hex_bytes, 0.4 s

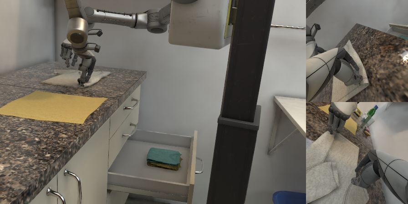R -375 274 1467, -13 99 6, -42 0 -91, 10, tips 15 32 134, 17 69 135, 7 47 80, -11 43 72. L -262 299 1272, -14 99 3, -21 0 -98, 8, tips 16 -34 134, 17 -67 135, 6 -48 81, -11 -43 72. Base. Camera 742, 2 28 96, 100 -8 0

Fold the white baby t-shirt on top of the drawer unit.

800800800800800800E76800800800800800800800800800800800800731847837800800800EC2800800800800800800800800800800800800800800800
